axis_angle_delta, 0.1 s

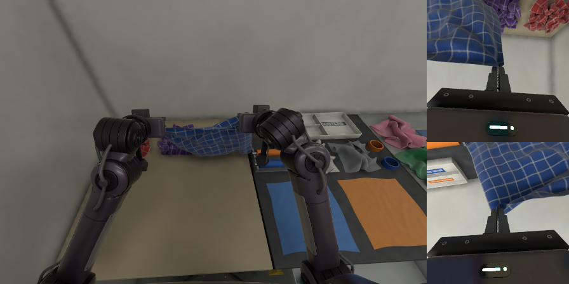R 551 -109 1097, 81 12 -58, -9 99 7, 2. L 535 181 1096, 82 0 -58, -1 100 0, 2. Base. Head 0 49. Camera 133 1 1465, 66 0 -75, 0 -100 0

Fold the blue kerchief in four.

right position: 0.0 0.0 0.0; rotation: 0.50 -0.78 -0.36 0.2; gripper: 0.3
left position: 0.0 0.0 0.0; rotation: -0.15 -0.90 0.42 0.1; gripper: 0.3
base: 0.0 0.0 0.0
